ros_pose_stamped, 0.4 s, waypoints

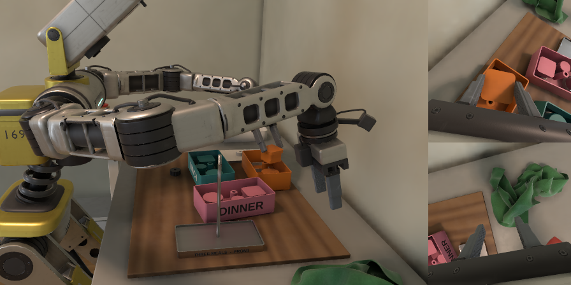R 574 -360 984, 25 0 -97, 0 -100 0, 56. L 605 89 915, 25 -58 -77, -92 -40 0, 54. Base. Camera 260 -951 1310, 15 93 -34, 99 -15 2
right_pose: {position: {x: 0.5740, y: -0.3604, z: 0.9840}, orientation: {x: 0.992, y: 0.000, z: 0.128, w: 0.000}}
right_gripper: {position: 0.0561}
left_pose: {position: {x: 0.6047, y: 0.0890, z: 0.9150}, orientation: {x: 0.789, y: -0.514, z: 0.280, w: 0.185}}
left_gripper: {position: 0.0545}
base: {forward: 0.0000, left: 0.0000, turn_left: 0.000}

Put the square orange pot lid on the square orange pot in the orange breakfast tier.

left_pose: {position: {x: 0.5969, y: 0.1810, z: 0.9149}, orientation: {x: 0.670, y: -0.663, z: 0.237, w: 0.235}}
left_gripper: {position: 0.0445}
base: {forward: 0.0001, left: 0.0000, turn_left: 0.000}
